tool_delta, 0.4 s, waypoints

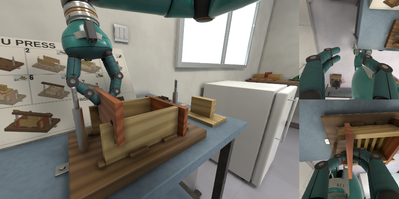R -101 60 237, 21 96 -18, 81 -7 58, 5, tips 0 -11 144, 12 11 146, -12 11 146. L -358 -95 -15, 0 100 0, 81 0 59, 44, tips 0 31 146, 12 -30 147, -12 -30 147. Base. Head -36 15. Camera 179, 0 26 97, 100 0 0

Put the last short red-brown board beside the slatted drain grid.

R503500509500500499495t500536475i500468479m500467481 L500500500500500500501t500500500i500500500m500500500 B500500500
